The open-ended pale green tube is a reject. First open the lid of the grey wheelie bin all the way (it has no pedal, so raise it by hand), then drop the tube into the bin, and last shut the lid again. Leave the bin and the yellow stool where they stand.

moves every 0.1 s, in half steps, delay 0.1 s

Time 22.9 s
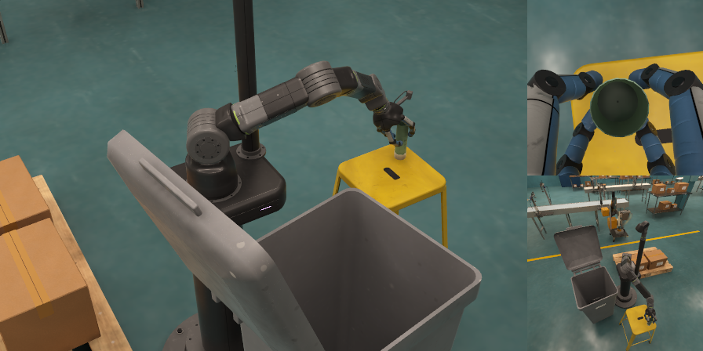C538 R601861753550584520472538412042t500472648i529500647m500531648r469500647e528762674

R500500500m500500499r505500500
Rt500502499i498500499m500497499r501500499
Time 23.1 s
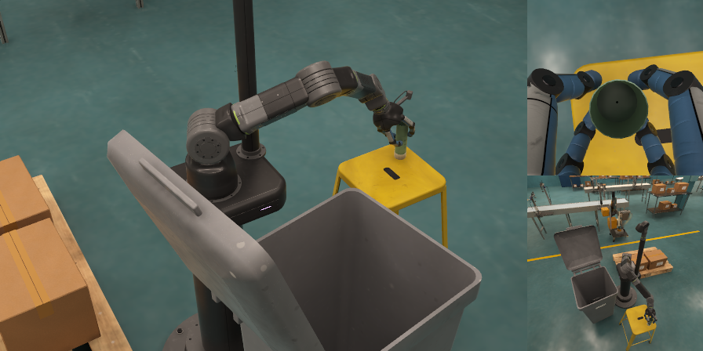C538 R601861753550584520472538412044t500471647i528500647m500531647r472500647e528762674

Rt500506499i492500498m500492498r505500498
R500488500t500509497i487500496m500488496r509500496
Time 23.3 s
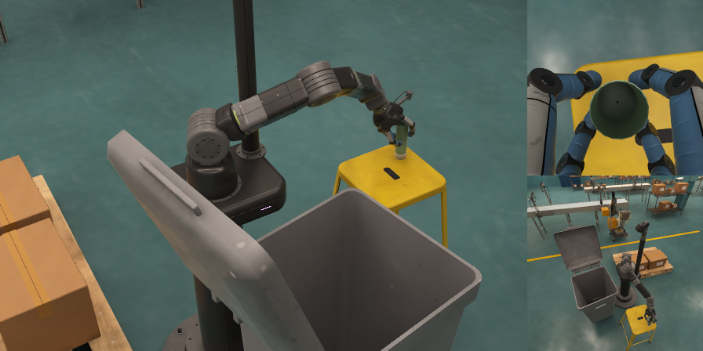C538 R601861753550584520472538412043t500471646i529500646m500531647r472500647e528762674

R500470500t500509497i486500495m500487496r511500496
R500446500
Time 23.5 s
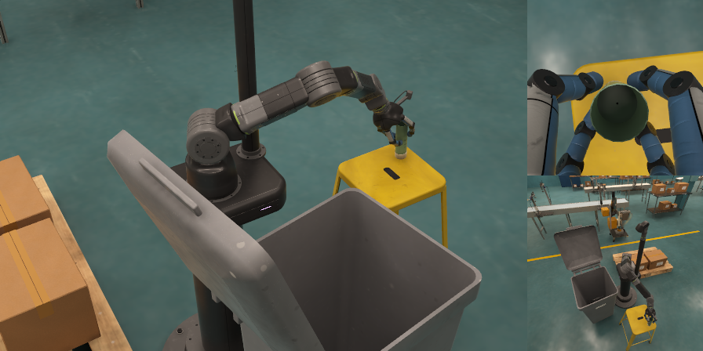C538 R601860753550584520472538412040t500474646i526501646m500529646r473500646e528762674

R500424498i489499496
R499412487500502500500
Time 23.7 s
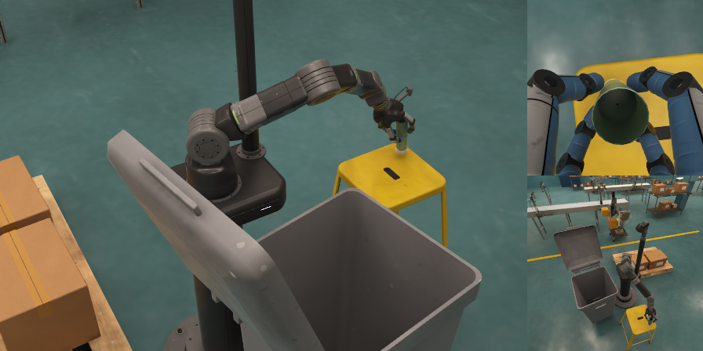C538 R601856753550584520472538412038t500474646i526501646m500529646r473500646e527760673

R495410468500504500500t500506498m501489496r510501496
R491412442500506500500
